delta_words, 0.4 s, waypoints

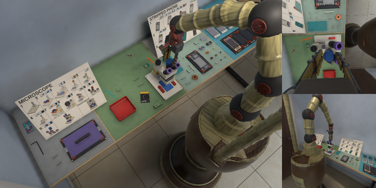R 193 1021 741, 0 100 0, 59 0 -81, 47. Base. Camera 2092, 3 89 46, 100 -3 0

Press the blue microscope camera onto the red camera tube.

R right 1 up 26 near 2 B500500500
